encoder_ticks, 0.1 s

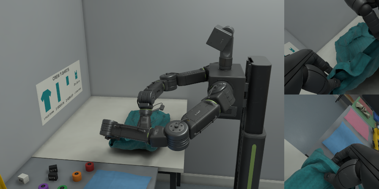R joints 82 -17 -86 66 86 -63 -11, 406 269 114, 0 -13 -99, -4 99 -13, 1, tips 15 36 102, 19 51 105, 4 50 105, -11 46 103, -23 47 91. L joints 60 57 -58 72 129 -73 -78, 550 283 114, 6 -35 -94, -17 92 -35, 0, tips 15 -34 104, 19 -46 107, 2 -40 105, -11 -39 102, -23 -40 91. Torso joints 653. Base. Camera 143 1424 775, 22 -91 -34, -97 -23 -3
2984,1851,1065,2795,3029,1332,1923,1,15,36,102,19,51,105,4,50,105,-11,46,103,-23,47,91,2732,2700,1385,2862,3517,1216,1157,0,15,-34,104,19,-46,107,2,-40,105,-11,-39,102,-23,-40,91,653,0,0,2048

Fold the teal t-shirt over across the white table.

3015,1833,1078,2776,3051,1337,1928,0,16,62,87,17,35,98,4,39,100,-11,45,102,-23,47,91,2754,2715,1398,2857,3525,1188,1172,0,18,-65,87,16,-23,95,5,-32,100,-11,-39,102,-23,-40,91,652,0,0,2048
